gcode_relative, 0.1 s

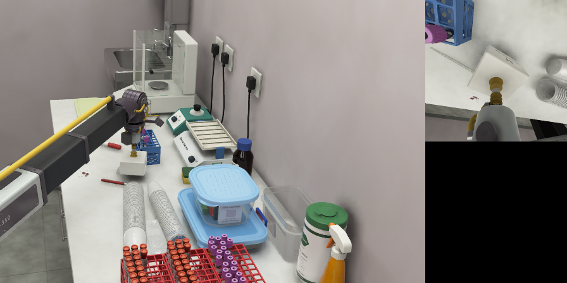R 879 66 77, 0 0 -100, -28 -96 0, 0. Camera -463 -860 913, 82 39 -43, 46 -88 7

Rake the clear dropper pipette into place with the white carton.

G91 G1 X1.2 Y-0.7 Z-3.1
